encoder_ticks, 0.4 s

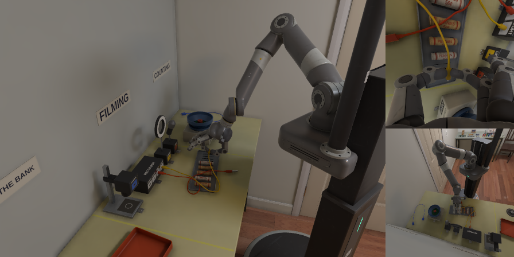R joints 23 57 48 132 57 -32 -86, 483 231 71, 29 32 -90, 62 65 43, 5, tips 0 -17 157, 30 94 176, 0 11 159, -30 94 177. Torso joints 854. Base. Camera -378 960 834, 70 -52 -49, -60 -80 -1
2308,2698,2591,3549,2698,1686,1065,5,0,-17,157,30,94,176,0,11,159,-30,94,177,854,0,0,2048

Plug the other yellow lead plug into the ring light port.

2240,2676,2496,3455,2563,1949,782,0,0,-10,153,30,95,176,0,0,153,-30,94,176,855,0,0,2048
